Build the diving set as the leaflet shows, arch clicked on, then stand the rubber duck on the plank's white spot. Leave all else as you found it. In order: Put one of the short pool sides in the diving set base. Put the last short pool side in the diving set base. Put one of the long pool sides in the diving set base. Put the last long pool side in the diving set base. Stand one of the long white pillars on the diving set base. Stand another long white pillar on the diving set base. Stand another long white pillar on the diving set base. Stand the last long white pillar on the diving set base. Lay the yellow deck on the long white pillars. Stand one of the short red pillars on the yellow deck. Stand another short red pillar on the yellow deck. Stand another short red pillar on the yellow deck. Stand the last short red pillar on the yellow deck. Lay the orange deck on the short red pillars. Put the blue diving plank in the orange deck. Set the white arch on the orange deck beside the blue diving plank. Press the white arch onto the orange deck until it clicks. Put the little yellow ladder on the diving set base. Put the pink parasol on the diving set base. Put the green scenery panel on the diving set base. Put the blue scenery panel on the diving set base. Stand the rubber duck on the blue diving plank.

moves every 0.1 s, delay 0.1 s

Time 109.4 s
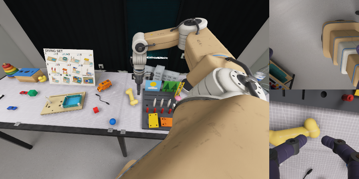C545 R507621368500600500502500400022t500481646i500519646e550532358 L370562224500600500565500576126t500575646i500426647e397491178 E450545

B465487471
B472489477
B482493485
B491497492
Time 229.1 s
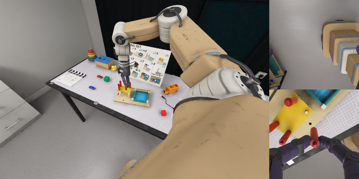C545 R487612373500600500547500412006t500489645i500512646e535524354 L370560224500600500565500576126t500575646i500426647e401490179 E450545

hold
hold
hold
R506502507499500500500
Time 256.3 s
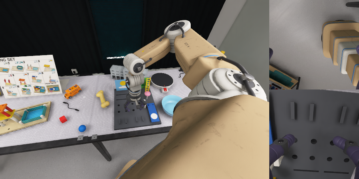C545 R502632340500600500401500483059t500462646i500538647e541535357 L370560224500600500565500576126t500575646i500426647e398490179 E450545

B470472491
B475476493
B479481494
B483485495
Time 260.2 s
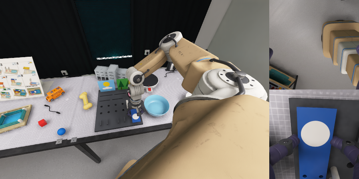C545 R503648340500600500401500484045t500470645i500532646e542544357 L370560224500600500565500576126t500575646i500426647e401490179 E450545

R501498499
hold
R501493499
R501484499
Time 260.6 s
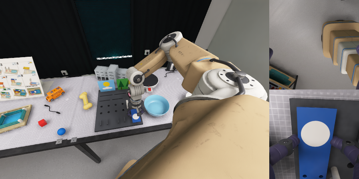C545 R504648340500600500401500484045t500470645i500532646e542544357 L370560224500600500565500576126t500575646i500426647e401490179 E450545

R500471500500499500500
R499459502500497500500e505474500 Le500500503
R495455507500490500500
R488458514500480500500
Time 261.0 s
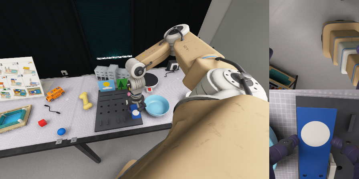C545 R503634341500600500402500480045t500470645i500532646e545538357 L370560224500600500565500576126t500575646i500426647e401490179 E450545

R483468520500473499500
R481475523500469499500
R480479524500467499500
R481481523501468500500
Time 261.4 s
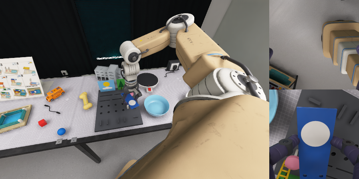C545 R496622350500600499418500443045t500470645i500532646e544529356 L370560224500600500565500576126t500575646i500426647e401490180 E450545

R481482523501469500500e482486496
R481481523500468500500
R481481523500468500500
R481482523501468500500
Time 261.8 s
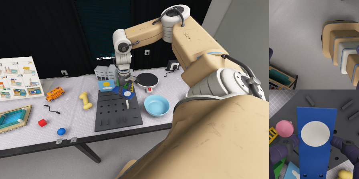C545 R487614360500600499453499412045t500470645i500532646e537523355 L370560224500600500565500576126t500575646i500426647e401490179 E450545

R482482522501470501500
R484484519501473501500
R487487515501477500500
R491490511501484500500
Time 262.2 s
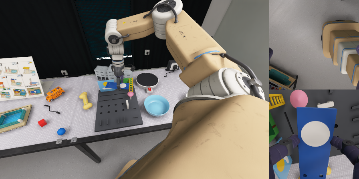C545 R480608369500600499493499400045t500470645i500532646e529519352 L370560224500600500565500576126t500575646i500426647e401490179 E450545

R495493506501491500500
hold
hold
hold
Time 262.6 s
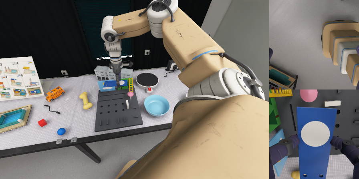C545 R478606372500600500505500400045t500470645i500532646e525518351 L370560224500600500565500576126t500575646i500426647e402490179 E450545

hold
hold
B502502501
B505505503
B510508505
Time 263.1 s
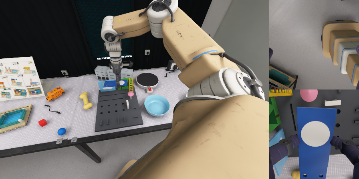C545 R478606372500600500504500400045t500470645i500532646e525518351 L370560224500600500565500576126t500575646i500426647e401490179 E450545

R499498499500499500500 B515512507
R499499499 B519516508
R500499498500500500500 B522519510
B526523513
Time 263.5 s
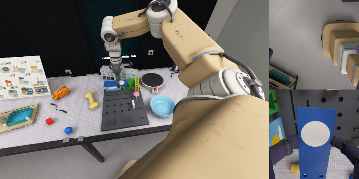C545 R478606372500600500505500400045t500470645i500532646e527518350 L370560224500600500565500576126t500575646i500426647e402490180 E450545

B529526514
B533529516
B535531517
B538533518
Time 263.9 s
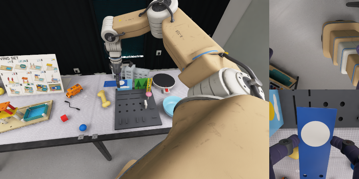C545 R478606372500600500505500400045t500470645i500532646e528518351 L370560224500600500565500576126t500575646i500426647e403490180 E450545

B541536519
B542537520
B543538521
B545540522
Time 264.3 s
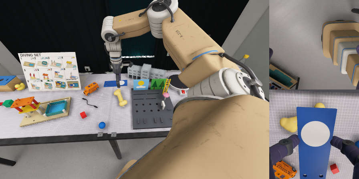C545 R478606372500600500505500400045t500470645i500532646e529518350 L370560224500600500565500576126t500575646i500426647e404490180 E450545

B546541522
B545541522
B545541522
B545540522
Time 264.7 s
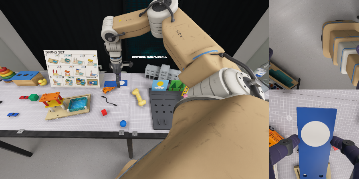C545 R478606372500600500505500400045t500470645i500532646e530518350 L370560224500600500565500576126t500575646i500426647e404490180 E450545

B544538521
B543538521
B541537520
B539534519
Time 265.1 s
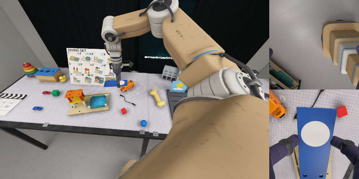C545 R478606372500600500505500400045t500470645i500532646e530518351 L370560224500600500565500576126t500575646i500426647e404489180 E450545

B537533518
B534530516
B531527515
B528524513
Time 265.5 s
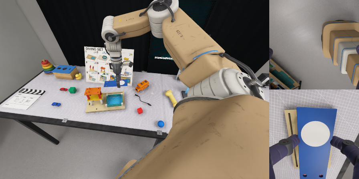C545 R478606372500600500505500400045t500470645i500532646e529518351 L370560224500600500565500576126t500575646i500426647e404489180 E450545

B524521511
B520518510
B517515509
B513511506
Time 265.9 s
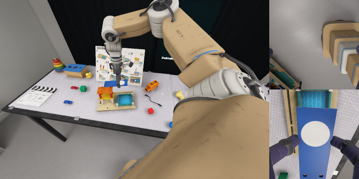C545 R478606372500600500505500400045t500470645i500532646e528518351 L370560224500600500565500576126t500575646i500426647e403489179 E450545

B509507504
B504504502
hold
hold
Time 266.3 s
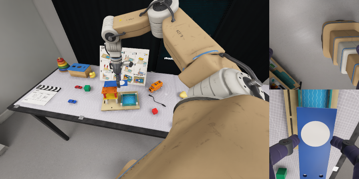C545 R478606372500600500505500400045t500470645i500532646e527518351 L370560224500600500565500576126t500575646i500426647e402489179 E450545

hold
hold
hold
hold
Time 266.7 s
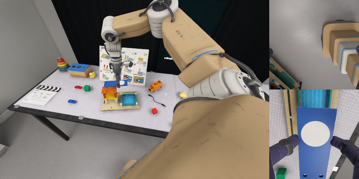C545 R478606372500600500505500400045t500470645i500532646e526518351 L370560224500600500565500576126t500575646i500426647e401490179 E450545

R501498499
hold
hold
R495507499500499502500
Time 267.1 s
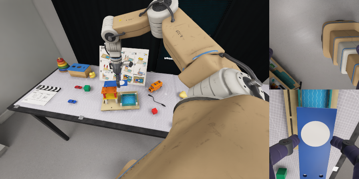C545 R478606372500600500505500400045t500470645i500532646e526518351 L370560224500600500565500576126t500575646i500426647e401490179 E450545

R491514499499498504500
R493514499499498504500
R498510499500499502500
R501507499
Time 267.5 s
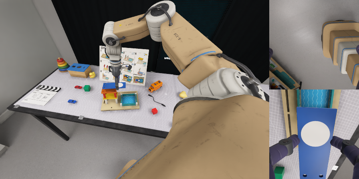C545 R475611372496600499507499400045t500470645i500532646e525521352 L370560224500600500565500576126t500575646i500426647e402490179 E450545

R501505499
R501502499
hold
R501499499
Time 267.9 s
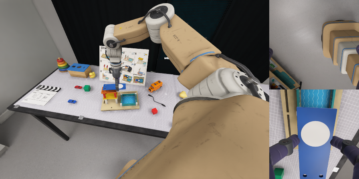C545 R475614372496600499507499400045t500470645i500532646e525523352 L370560224500600500565500576126t500575646i500426647e402490179 E450545

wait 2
R501500499
R500501499
R500501499
R501502498
R501503498e497509501
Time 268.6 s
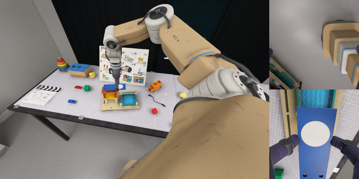C545 R475614372496600499507499400045t500470645i500532646e525523352 L370560224500600500565500576126t500575646i500426647e401490179 E450545

R501503499
R501503500
R501504499
R501504499
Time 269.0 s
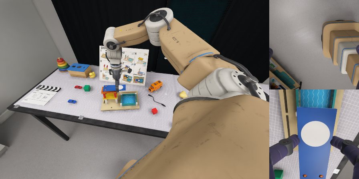C545 R475616372496600499507499400045t500470645i500532646e525526353 L370560224500600500565500576126t500575646i500426647e402489179 E450545

R501503499
R501501499
hold
Rt500529489
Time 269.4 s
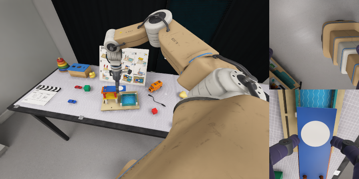C545 R475618372496600499507499400045t500470645i500532646e524527353 L370560224500600500565500576126t500575646i500426647e402489179 E450545

hold
Rt500523493i500465487
Rt500508498i500487497
Rt500499500i500501500
Rt500497500i500503500
Rt500496500i500504500
Rt500493500i500505500
hold
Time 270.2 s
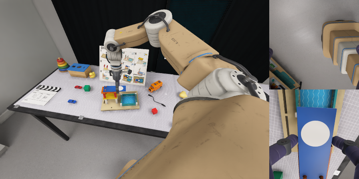C545 R475618372496600499507499400052t500467646i500535646e525527353 L370560224500600500565500576126t500575646i500426647e402489179 E450545

Rt500497500i500502500
R501497499
R501488499
R504478498t500503500i500496500
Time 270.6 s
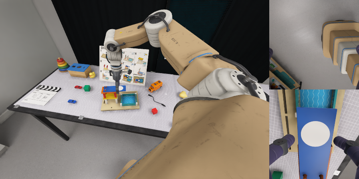C545 R475618372496600499507499400060t500462646i500538646e525527353 L370560224500600500565500576126t500575646i500426647e402489179 E450545

R517474497500498500500t500509499i500487498
R532477497500497499500t500503500i500497500
R542490496500496498500t500512498i500483497
R547504496500496498500t500497501i500504501
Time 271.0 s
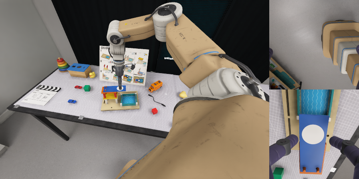C545 R482609371496600499509500400047t500467645i500531645e533521354 L370560224500600500565500576126t500575646i500426647e402490179 E450545

R546516496500496499500t500496501
R545523496500496499500
R543525496500496498500
R541526495500496498500
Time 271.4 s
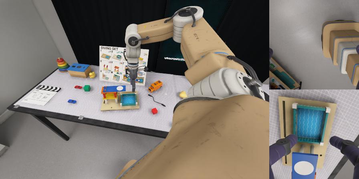C545 R501615370497600500515500401051t500466646i500533646e550525355 L370560224500600500565500576126t500575646i500426647e401490179 E450545

R537524495500497499500
R531520496500497499500
R523514497
R515509498501499499500
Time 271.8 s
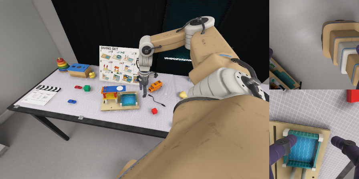C545 R516625368499600499520500402053t500465646i500534646e562531355 L370560224500600500565500576126t500575646i500426647e401490179 E450545

R507503498
hold
hold
hold
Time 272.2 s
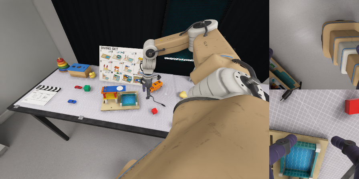C545 R520628368500600500521500402053t500465646i500534646e565533354 L370560224500600500565500576126t500575646i500426647e401490180 E450545

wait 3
R500498499
hold
hold
B499499499
B494495495
B488489490
B481484486
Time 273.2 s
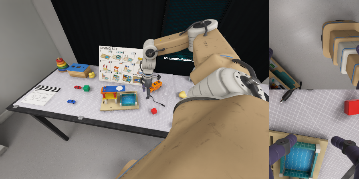C545 R520628368501600500521500402053t500465646i500534646e566533354 L370560224501600500565500576126t500575646i500426647e402490179 E450545

B475479481
B469474476
B464470472
B460467469
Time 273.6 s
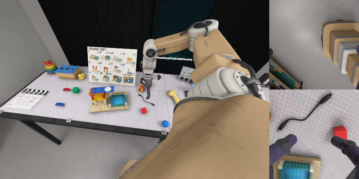C545 R521628368500600500521500402053t500465646i500534646e570533353 L370560224500600500565500576126t500575646i500426647e404489180 E450545

R500499499 B456463466
B452460463
B450459462
B451460462
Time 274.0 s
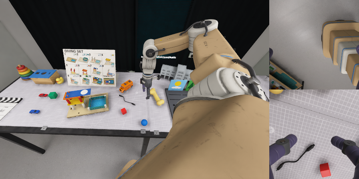C545 R520628368500600500521500402053t500465646i500534646e566533354 L370560224500600500565500576126t500575646i500426647e402489179 E450545

B450459462
B450459462
B454462465
B458465467
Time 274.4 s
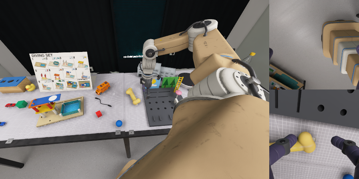C545 R520628368500600500521500402053t500465646i500534646e565533354 L370560224500600500565500576126t500575646i500426647e401490179 E450545

B461468470
B465471473
B471475478
B477480482
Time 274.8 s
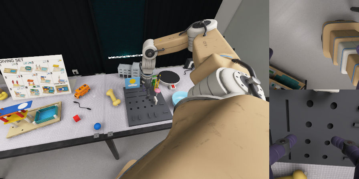C545 R519628368500600500521500402053t500465646i500534646e564533354 L370560224500600500565500576126t500575646i500426647e401490180 E450545

B483485487
B490492492
hold
hold
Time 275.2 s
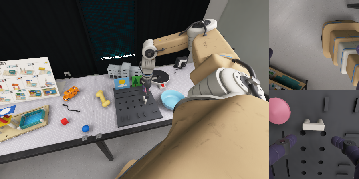C545 R519628368500600500521500402053t500465646i500534646e563533354 L369560224500600500565500576126t500575646i500426647e400490180 E450545

hold
hold
hold
hold
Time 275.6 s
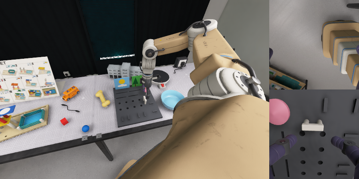C545 R520628368500600500521500402053t500465646i500534646e565533354 L370560224500600500565500576126t500575646i500426647e401490180 E450545

hold
R500508500
R501519501e495512503
R502523501e495516503
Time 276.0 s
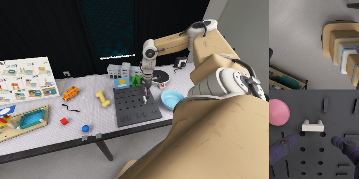C545 R520629368500600500521500402053t500465646i500534646e565534354 L370560224500600500565500576126t500575646i500426647e401490180 E450545

R501520500e496515501 Le500500503
R501516499
R500512499
R500505499
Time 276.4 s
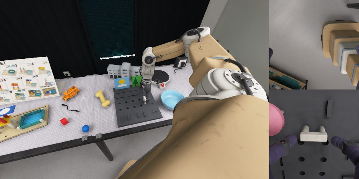C545 R520639369500600500521500402053t500465646i500534646e563539355 L370560224500600500565500576126t500575646i500426647e401489179 E450545

hold
hold
Rt500505500i500495500
hold
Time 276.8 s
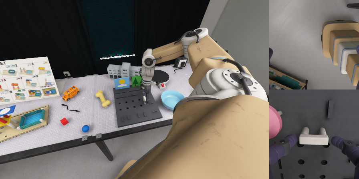C545 R520641369500600500521500402053t500465646i500534646e563540355 L370560224500600500565500576126t500575646i500426647e401489179 E450545

Rt500505500i500495500
Rt500505500i500495500
Rt500505500i500495500
Rt500506498i500491498
Rt500519494i500471490
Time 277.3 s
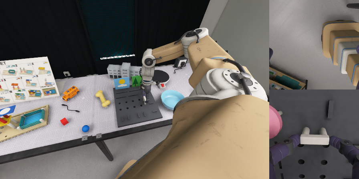C545 R520640369500600500521500402042t500471646i500530647e563540355 L370560224500600500565500576126t500575646i500426647e401489179 E450545

Rt500531486i500455477
Rt500534484i500452473
Rt500535483i500452473
Rt500534484
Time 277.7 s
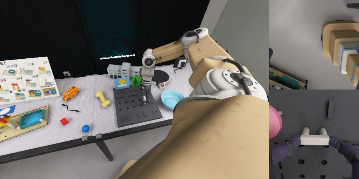C545 R520641369500600500521500402038t500473645i500528646e563540355 L370560224500600500565500576126t500575646i500426647e401489179 E450545

Ri500451473
hold
R500497499
R498489499
R493479499500501500500
R480470499500503500500
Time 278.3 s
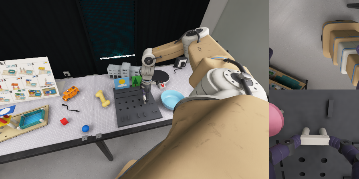C545 R519638369500600500521500402038t500474645i500528646e563540355 L370560224500600500565500576126t500575646i500426647e401489179 E450545

R466466500500504500500
R459463501500505500500
R457463500500506500500e462481503
R458463500500506500500e457475499
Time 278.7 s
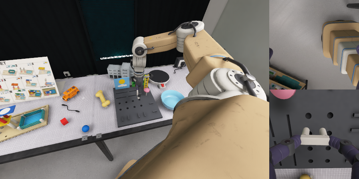C545 R505624370500600500515500401038t500474645i500528646e555534356 L370560224500600500565500576126t500575646i500426647e401489180 E450545

R457462500500506500500e457473496
R459463500500506500500e456474492
R458462500500505500500e454473488
R462465500500505500500e456475485
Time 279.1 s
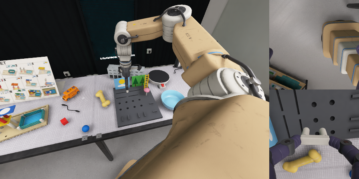C545 R487609370500600500506500400038t500474645i500528646e538523355 L370560224500600500565500576126t500575646i500426647e402489179 E450545

R467470500500504500500e462482485
R476478500500503500500e470489487
R484484500500502501500
R493492500
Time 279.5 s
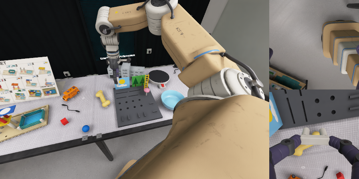C545 R475598371500600500501500400038t500474645i500528646e524515349 L370560224500600500565500576126t500575646i500426647e402489179 E450545

hold
hold
hold
hold
hold
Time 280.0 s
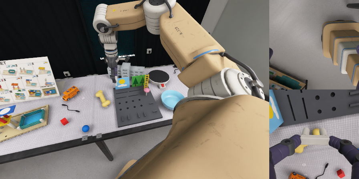C545 R473597371499600500500500400038t500474645i500528646e522514348 L370560224500600500565500576126t500575646i500426647e402489179 E450545

R502499499
R503499499
hold
hold
hold
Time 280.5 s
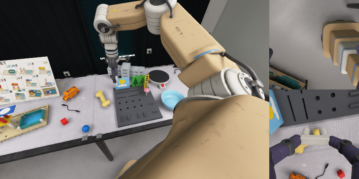C545 R474597371499600500500500400038t500474645i500528646e522514348 L370560224500600500565500576126t500575646i500426647e402489179 E450545

B501501501
B504503503
B509507507
B514512512
B519517516
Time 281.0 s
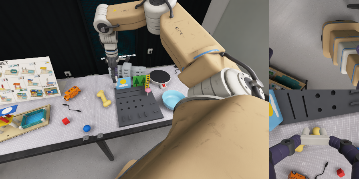C545 R473597371499600500500500400038t500474645i500528646e521514348 L370560224500600500565500576126t500575646i500426647e401489179 E450545

B524520519
B528524523
B532527527
B534530529
